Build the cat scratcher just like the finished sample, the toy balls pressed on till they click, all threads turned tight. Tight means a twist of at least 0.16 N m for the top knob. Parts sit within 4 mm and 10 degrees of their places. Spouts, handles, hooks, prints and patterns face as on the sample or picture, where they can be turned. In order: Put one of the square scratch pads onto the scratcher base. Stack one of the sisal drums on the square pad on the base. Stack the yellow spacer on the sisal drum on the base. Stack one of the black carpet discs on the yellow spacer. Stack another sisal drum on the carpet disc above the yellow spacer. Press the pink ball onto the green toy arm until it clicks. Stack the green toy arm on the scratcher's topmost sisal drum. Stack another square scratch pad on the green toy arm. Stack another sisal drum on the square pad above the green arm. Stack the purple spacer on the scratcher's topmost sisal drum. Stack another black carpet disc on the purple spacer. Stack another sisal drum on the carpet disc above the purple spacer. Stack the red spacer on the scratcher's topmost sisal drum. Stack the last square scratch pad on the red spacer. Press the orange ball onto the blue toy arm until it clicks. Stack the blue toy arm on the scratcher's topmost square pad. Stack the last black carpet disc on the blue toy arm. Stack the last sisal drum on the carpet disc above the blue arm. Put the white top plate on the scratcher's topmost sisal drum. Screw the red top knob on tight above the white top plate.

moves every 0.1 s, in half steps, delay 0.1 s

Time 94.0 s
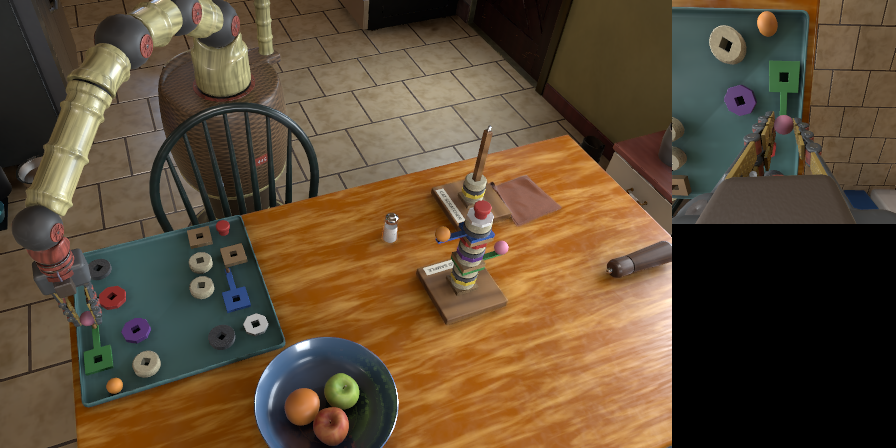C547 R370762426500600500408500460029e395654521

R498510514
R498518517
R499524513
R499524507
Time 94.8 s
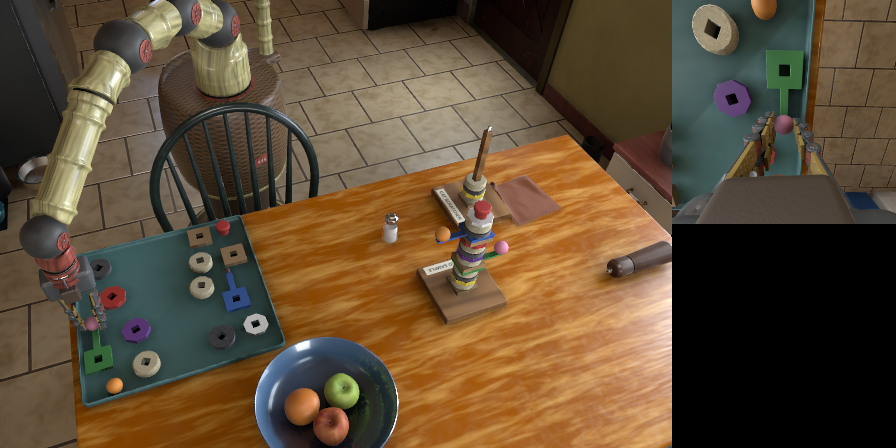C547 R370771429500600500408500460029e394656521

R500514503
R500518503
R500524503
R501524501
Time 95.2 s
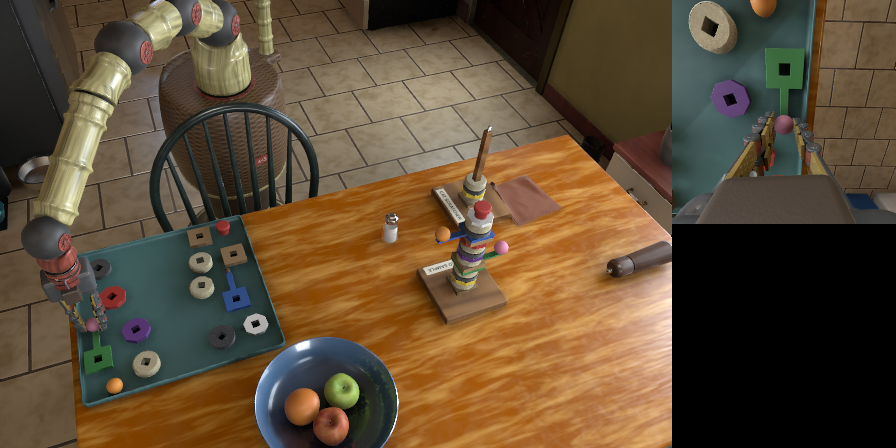C547 R370772429500600500408500460029e394658520

hold
R503518503
R502512504
R502502504
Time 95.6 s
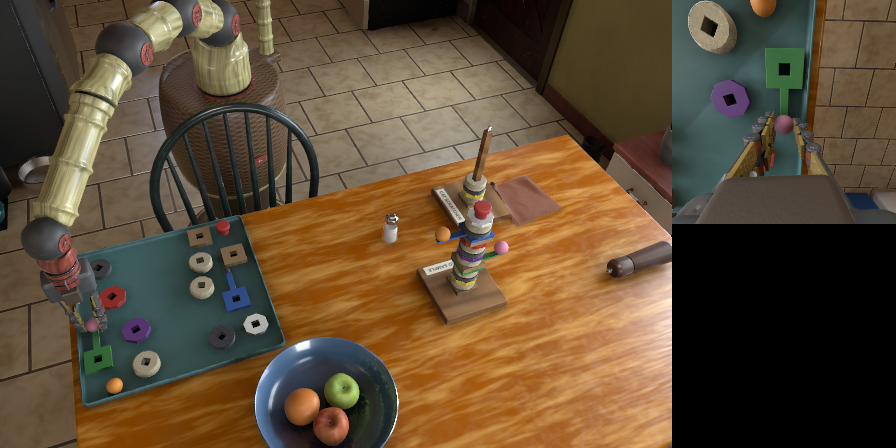C547 R370772429499600500408500460029e394659520

R502492504
R502484504
R502480504
R500482506
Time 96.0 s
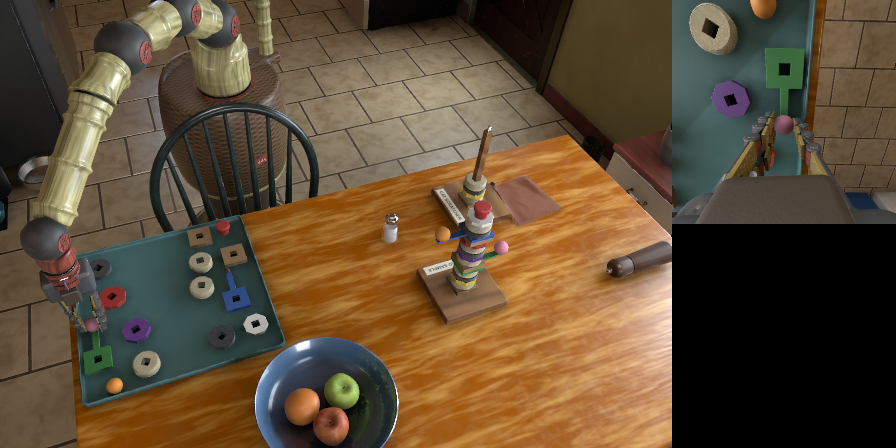C547 R370771429500600500408500460029e395656521

hold
R500494503
hold
hold
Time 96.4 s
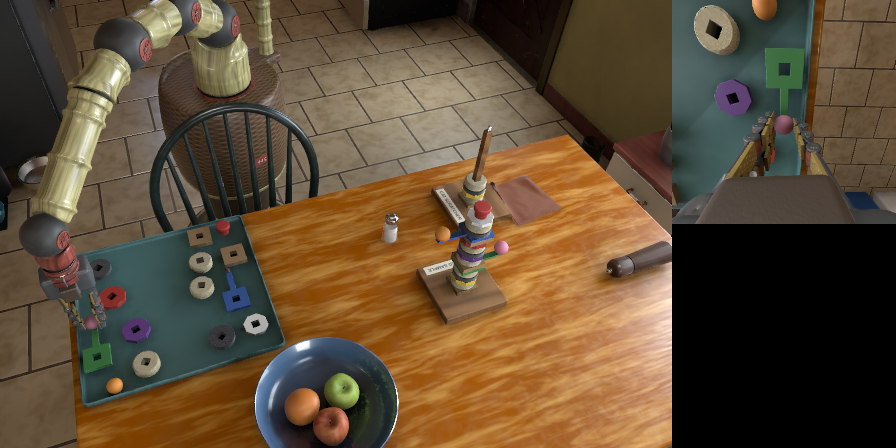C547 R370770429500600500408500460029e395656521

R500500503
R500502503
R502504504
R500504503499500499513
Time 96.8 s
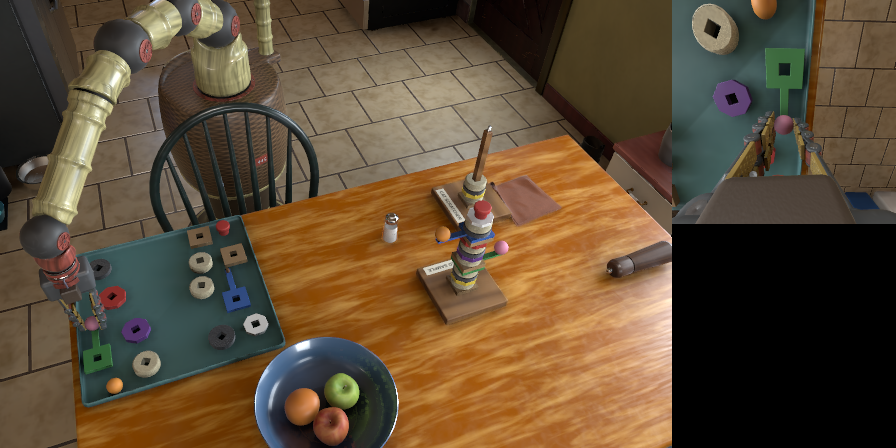C547 R370771429500600500408500460029e394656521

hold
hold
hold
hold
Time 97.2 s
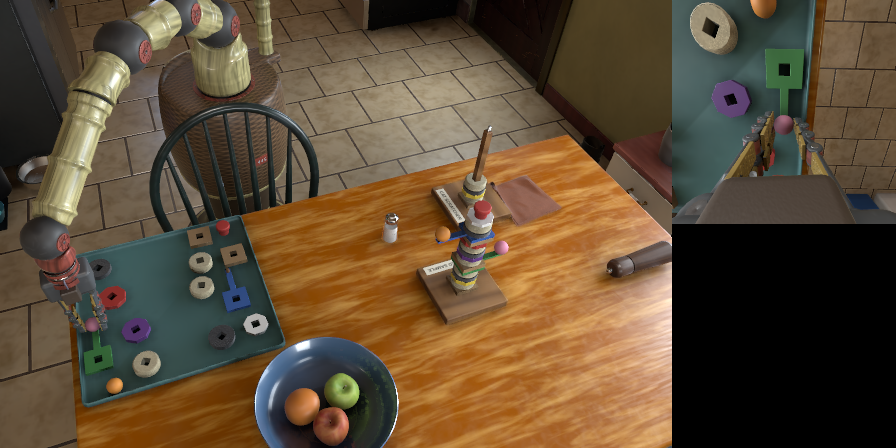C547 R370772429500600500408500460034e394657521

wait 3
R500496503500500500460
R502496504500500500460
R502496504500500500460
hold
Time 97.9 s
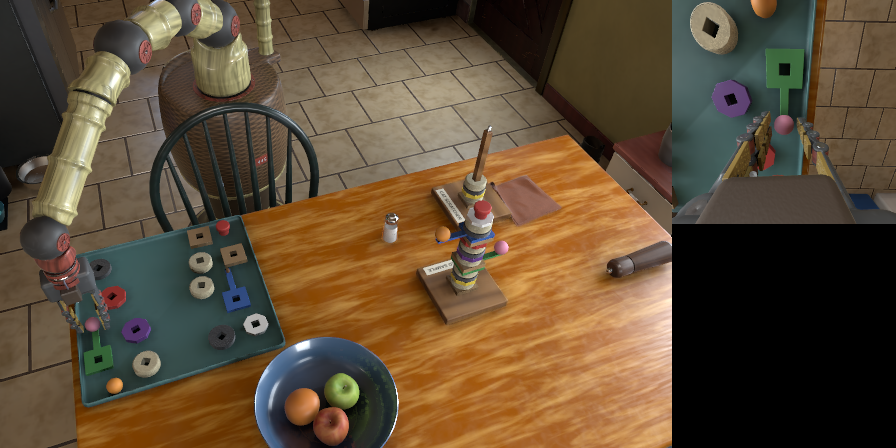C547 R370772429500600500408500460042e394657521

hold
R500496503500500500460
hold
hold
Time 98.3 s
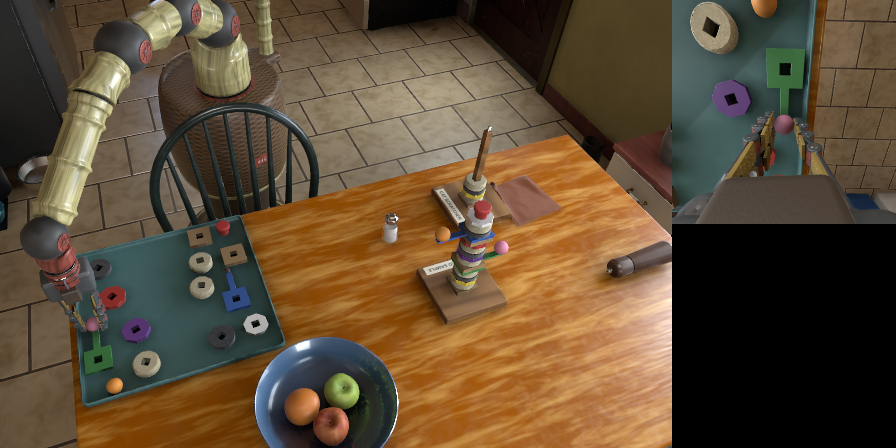C547 R370772429500600500408500460030e394657521

hold
hold
R503494500
R508490497
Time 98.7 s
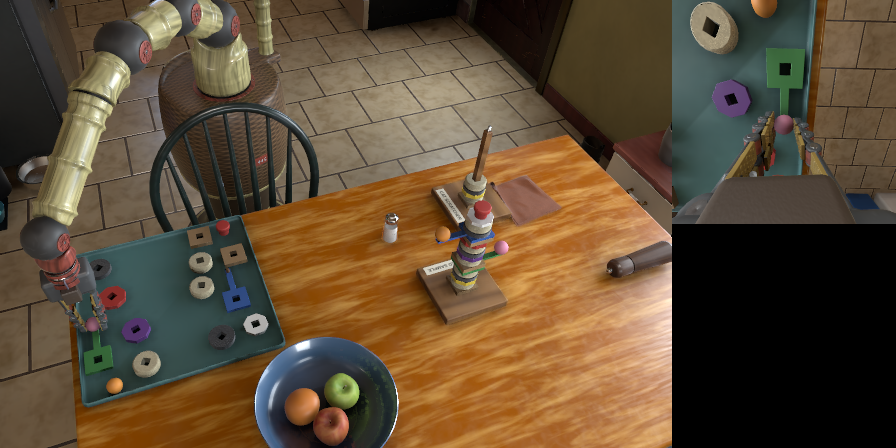C547 R370772429500600500408500460029e394657521

R518488492
R526492486
R526498486
R519504490
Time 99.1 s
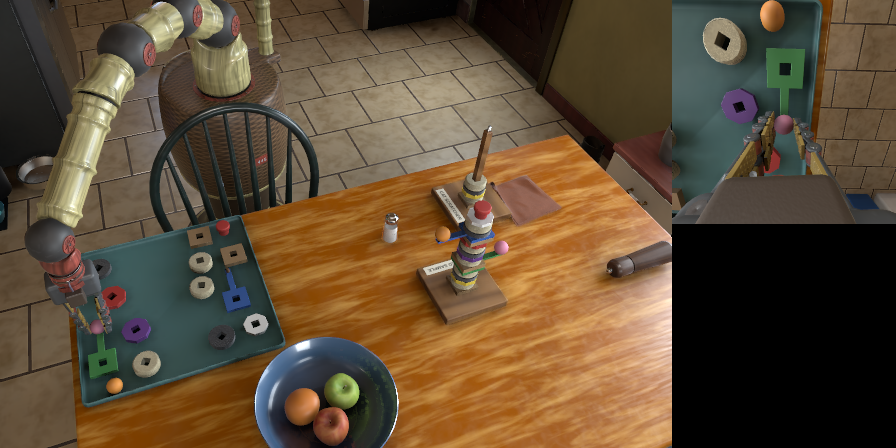C547 R374771426500600500408500460029e396658520

R511502497499500501513
hold
R502496504499500499500
hold
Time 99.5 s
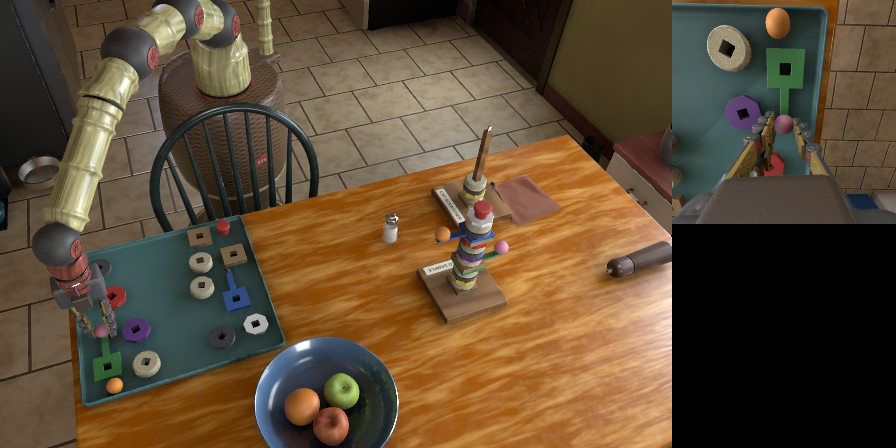C547 R376772425500600500408500460029e398659519

hold
hold
hold
hold
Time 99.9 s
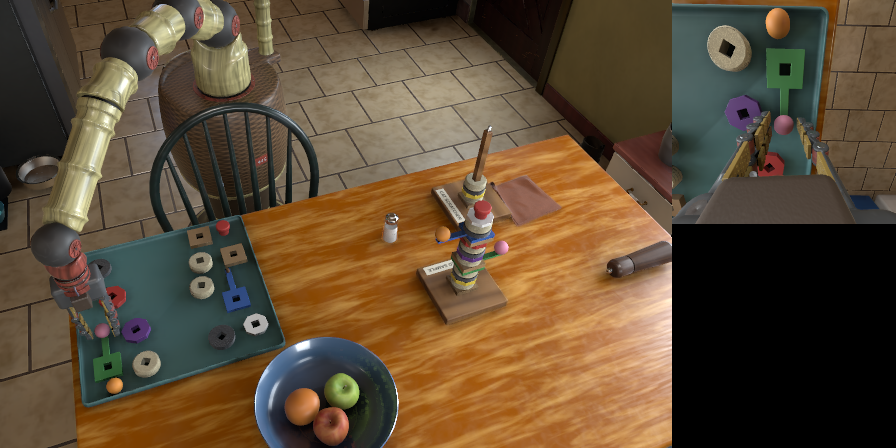C547 R376772425500600500408500460042e397659519

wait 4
R500494503
hold
hold
hold
R500486506
R500474503500500500524
R503456494497502500500
R506452487494502497500
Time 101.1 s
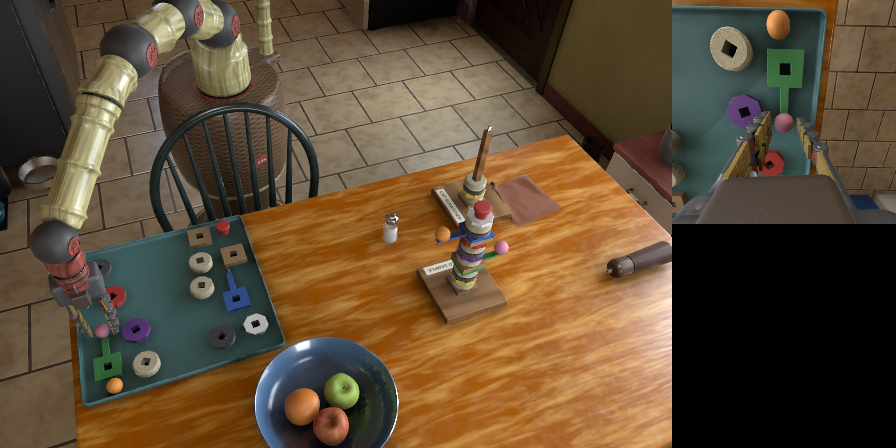C547 R376770425500600500408500460042e398657519

R513466474485504492500
R516488461477506490500
R517498454471508490500
R516500458471508490500
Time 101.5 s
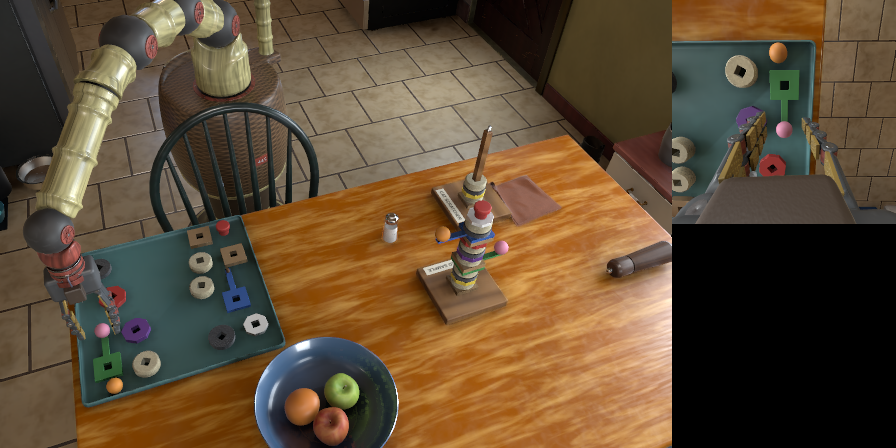C547 R378763419504599490407500463063e398654521

R512498468480506493500
R509494478488502495500
R505498491
hold
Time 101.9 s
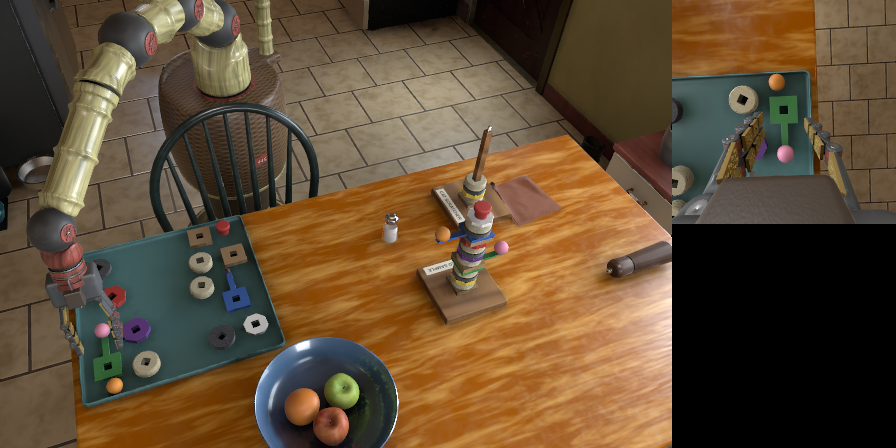C547 R381764411509596475406500467066e397653522

R500496503
hold
R500498503
R500508503
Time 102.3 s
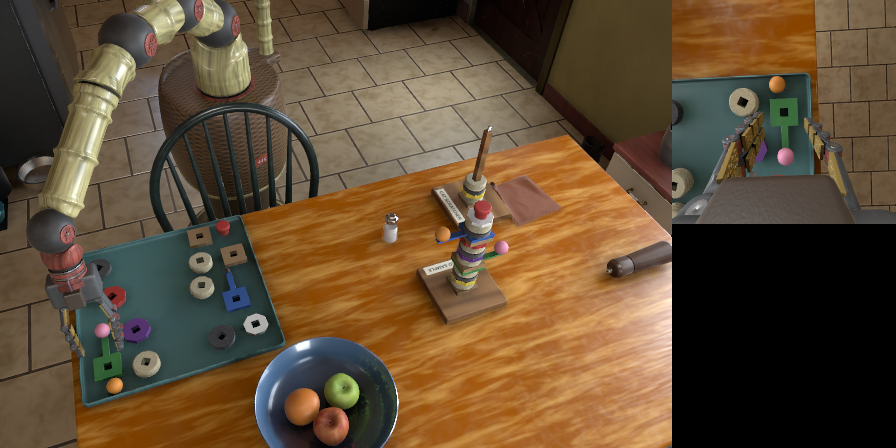C547 R381764410509596474406500467066e397653522

R500518503
R500530503
R500536503499502501460
R500534506499502501460
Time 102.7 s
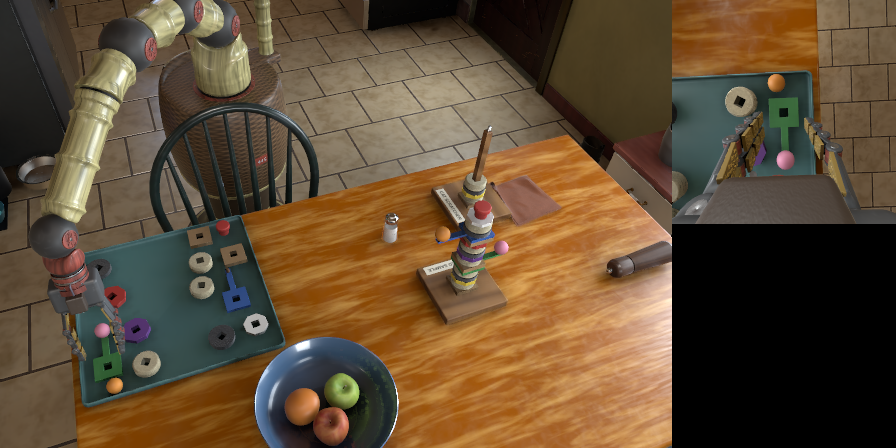C547 R381770410509596474406500467066e397657520

R502522504500500500460
R500508503
hold
R500494503497500500460
